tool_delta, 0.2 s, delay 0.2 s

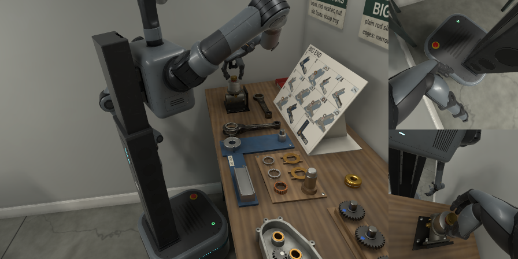R 128 481 1161, 0 100 -1, -90 1 44, 43, tips 17 17 124, 26 76 125, 6 77 125, -13 40 67. L -389 1032 1172, -64 66 -40, -74 -67 8, 96, tips 17 13 122, 29 -106 123, 6 -107 125, -18 -107 121. Base. Camera 1501, -6 54 84, 99 12 0

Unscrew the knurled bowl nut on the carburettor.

R499500500500500500481t500512500i499489500m500488500r500500500 L500500500 B500500500
